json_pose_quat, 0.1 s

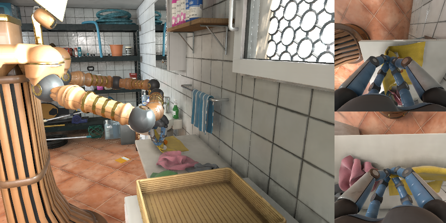R 614 -101 77, 0 1 -100, 76 65 0, 8, tips 0 -9 180, 14 1 180, 0 19 180, -10 1 181. L 655 122 102, 0 0 -100, 76 66 0, 5, tips 0 10 180, 13 1 181, -1 -15 179, -7 -2 180. Base. Camera 264 -1393 611, 29 92 -25, 95 -31 -1
{"right": {"position": [0.614, -0.101, 0.077], "rotation": [0.002, -0.418, -0.909, -0.002], "gripper": 0.008, "thumb": [0.000, -0.009, 0.180], "index": [0.014, 0.001, 0.180], "middle": [0.000, 0.019, 0.180], "ring": [-0.010, 0.001, 0.181]}, "left": {"position": [0.655, 0.122, 0.102], "rotation": [0.001, -0.415, -0.910, -0.001], "gripper": 0.005, "thumb": [0.000, 0.010, 0.180], "index": [0.013, 0.001, 0.181], "middle": [-0.001, -0.015, 0.179], "ring": [-0.007, -0.002, 0.180]}, "base": [0.000, 0.000, 0.000]}

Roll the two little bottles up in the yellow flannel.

{"right": {"gripper": 0.000, "thumb": [0.000, 0.006, 0.171], "index": [-0.008, 0.000, 0.167], "middle": [0.000, -0.004, 0.168], "ring": [0.012, 0.000, 0.167]}, "left": {"position": [0.652, 0.122, 0.103], "gripper": 0.000, "thumb": [0.000, -0.005, 0.171], "index": [-0.010, 0.000, 0.166], "middle": [0.000, 0.005, 0.167], "ring": [0.013, 0.000, 0.167]}}
